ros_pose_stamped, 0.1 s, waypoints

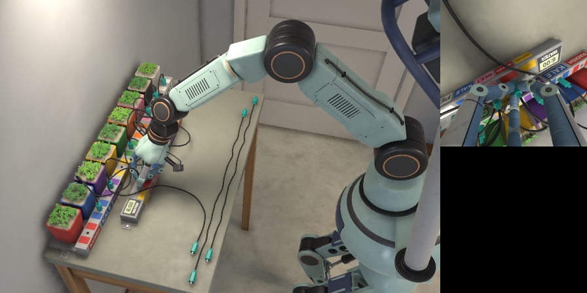R 616 93 896, 33 28 -90, 72 54 43, 6, tips 0 -7 141, 11 8 144, -10 8 143. Base. Camera 214 810 1909, 16 -65 -74, -97 -23 0
pose: {position: {x: 0.6164, y: 0.0933, z: 0.8958}, orientation: {x: 0.433, y: 0.874, z: 0.204, w: 0.090}}
gripper: {position: 0.0064}
thumb: {thumb_x: 0.0000, thumb_y: -0.0068, thumb_z: 0.1415}
index: {index_x: 0.0109, index_y: 0.0085, index_z: 0.1436}
middle: {middle_x: -0.0104, middle_y: 0.0078, middle_z: 0.1433}
base: {forward: 0.0000, left: 0.0000, turn_left: 0.000}

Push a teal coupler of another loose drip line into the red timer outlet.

pose: {position: {x: 0.6158, y: 0.0940, z: 0.8809}, orientation: {x: 0.433, y: 0.874, z: 0.201, w: 0.087}}
gripper: {position: 0.0318}
thumb: {thumb_x: 0.0000, thumb_y: 0.0162, thumb_z: 0.1245}
index: {index_x: -0.0254, index_y: -0.0122, index_z: 0.1087}
middle: {middle_x: 0.0250, middle_y: -0.0127, middle_z: 0.1083}
base: {forward: -0.0007, left: 0.0000, turn_left: 0.000}
